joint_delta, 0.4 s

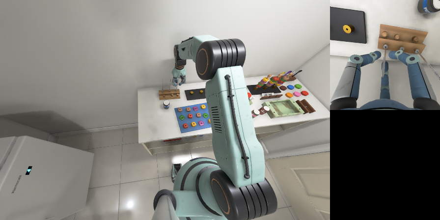R joints -11 51 69 -2 55 -62, 615 123 109, 0 -1 -100, 27 96 -1, 22, tips 0 -19 147, 16 9 146, -16 9 146. Torso joints 316. Base. Camera 35 211 731, 49 0 -87, 1 -100 0

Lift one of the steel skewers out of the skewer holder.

R500513505500480501501t500500499i500500500m500500500
